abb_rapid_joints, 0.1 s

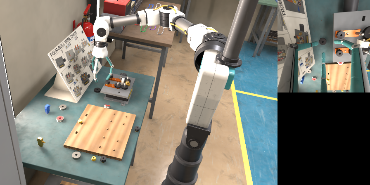R joints 90 54 -103 79 -88 77 53, 576 -323 89, 0 0 -100, -88 48 0, 58, tips 0 -29 200, 39 26 201, -26 14 200. Torso joints 431. Camera 85 879 918, 17 -80 -57, -95 -29 12
MoveAbsJ [90.1,54.1,-103.0,79.4,-88.0,76.9,53.5], vmax, fine, tool0;
g_MoveTo 58.2;
Set_thumb [0.0,-29.3,199.7];
Set_index [39.2,26.4,201.1];
Set_middle [-26.3,14.2,199.7];
Set_torso [431.5];

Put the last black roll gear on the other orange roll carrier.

MoveAbsJ [88.2,53.3,-104.9,78.0,-88.0,73.4,30.4], vmax, fine, tool0;
g_MoveTo 51.4;
Set_thumb [0.0,-29.2,199.7];
Set_index [30.0,18.1,200.6];
Set_middle [-26.0,14.2,199.6];
Set_torso [430.6];
